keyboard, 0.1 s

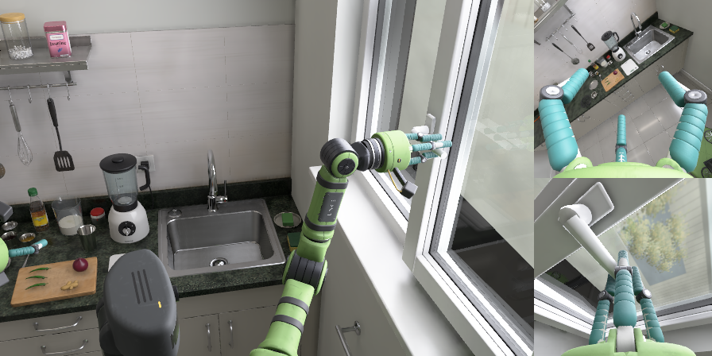R 364 479 952, 96 1 28, 1 -100 2, 26. L -492 607 789, 6 40 92, 100 0 -7, 102. Camera 2173, 0 51 86, 100 0 0

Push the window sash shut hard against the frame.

R> d8 w4 e1 x26
